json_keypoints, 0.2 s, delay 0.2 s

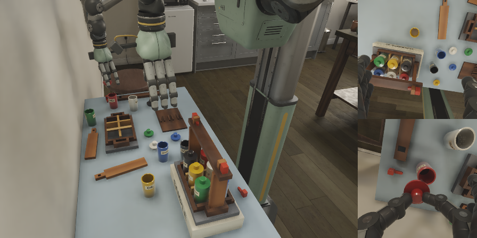R 580 -308 151, -1 6 -100, -33 94 6, 11, tips 0 -16 144, 23 78 145, 0 13 145, -23 82 144. L 453 262 366, 1 1 -100, 9 -100 0, 126, tips 0 76 145, 23 -74 147, 0 -74 147, -23 -74 147. Base. Camera 553 812 657, -23 -79 -57, -96 28 0
{"right": {"points": [580.8, -314.9, 270.8, 584.9, -322.9, 150.2, 574.4, -293.5, 151.9], "thumb": [0.0, -15.7, 143.8], "index": [23.0, 77.8, 145.3], "middle": [0.0, 13.2, 145.1], "ring": [-23.0, 82.0, 143.8]}, "left": {"points": [452.7, 261.4, 485.8, 459.7, 189.2, 365.4, 447.1, 334.8, 366.1], "thumb": [0.0, 75.7, 144.9], "index": [23.0, -74.1, 146.5], "middle": [0.0, -74.1, 146.5], "ring": [-23.0, -74.1, 146.5]}, "base": [0.0, 0.0, 0.000]}

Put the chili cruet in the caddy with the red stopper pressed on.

{"right": {"points": [571.9, -289.9, 257.9, 572.7, -292.6, 137.5, 564.3, -274.4, 138.8], "thumb": [0.0, 4.6, 133.8], "index": [23.0, 77.7, 145.4], "middle": [0.0, -16.9, 128.6], "ring": [-23.0, 81.7, 144.0]}, "left": {"points": [454.7, 264.1, 484.2, 461.6, 191.9, 363.9, 449.0, 337.5, 364.6]}, "base": [0.0, 0.1, 0.000]}
